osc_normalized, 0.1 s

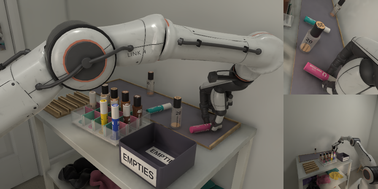R 760 -205 832, 1 -1 -100, 56 83 -1, 4, tips 22 48 176, 22 85 177, 9 62 95, -14 58 84, -30 57 76. Base. Camera 115 -455 1200, 71 60 -38, 65 -76 1

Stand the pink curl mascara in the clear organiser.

[0.000, 0.000, 0.034, 0.000, 0.000, 0.000, 1.00, 0.000, 0.000, 0.000, 0.000, 0.000, 0.000, 0.000, 0.002, -0.015, -0.006, 0.004, -0.015, -0.003, 0.005, -0.012, 0.000, 0.000, 0.000]
